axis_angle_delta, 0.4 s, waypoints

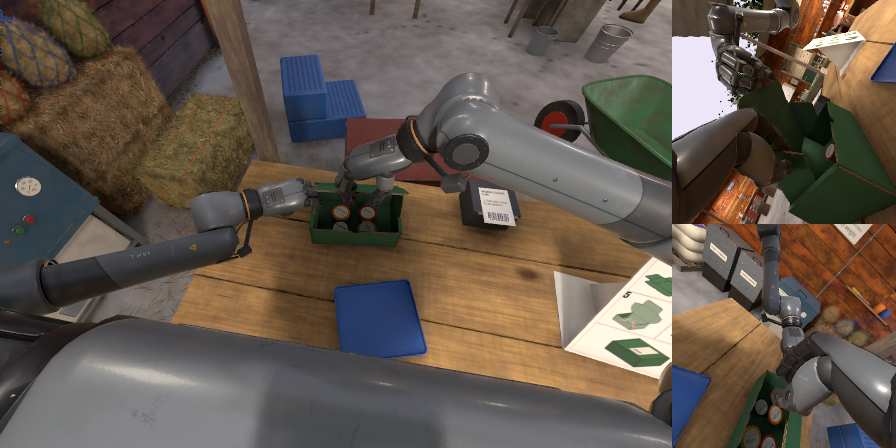R 412 7 240, 0 5 -100, -2 100 5, 19, tips 17 29 123, 25 65 125, 6 65 124, -14 65 120. L 467 117 135, 59 -39 -71, -13 81 -57, 0, tips 14 -37 122, 24 -51 123, 6 -45 63, -14 -43 56. Base. Head 9 59. Camera 115 10 635, 51 8 -86, 15 -99 0

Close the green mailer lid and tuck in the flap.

right position: 0.2 -0.1 -0.2; rotation: -0.55 0.79 -0.27 0.4; gripper: 2.1; thumb: 0.0 0.0 0.0; index: 0.0 0.0 0.0; middle: 0.0 0.1 0.0; ring: 0.0 0.2 0.1
left position: 0.1 0.0 -0.2; rotation: -0.36 0.93 -0.07 0.9; thumb: 0.0 0.4 0.0; index: 0.0 -0.3 0.0; middle: 0.0 0.0 0.0; ring: 0.0 0.0 0.0
base: 0.0 0.0 0.0
